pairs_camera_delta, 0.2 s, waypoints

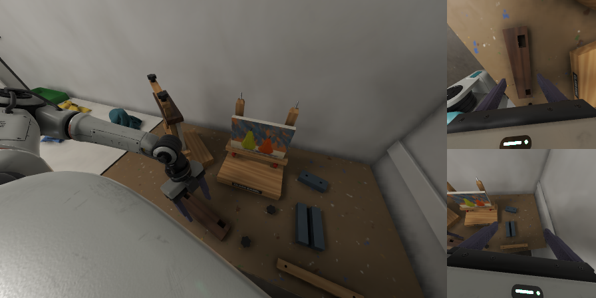R 285 60 90, 36 16 92, 83 40 -40, 128. L -89 205 531, 21 79 58, 59 -57 57, 86. Base. Head 34 45. Camera 1348, 0 -71 -71

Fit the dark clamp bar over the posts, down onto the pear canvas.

R: position x=+0 y=-1 z=+1 rotation rx=-0.5 ry=-0.5 rz=+0.1 | L: position x=+0 y=+11 z=+18 rotation rx=+0.0 ry=-0.1 rz=+0.0 | head pan=-0.5 tilt=+0.0
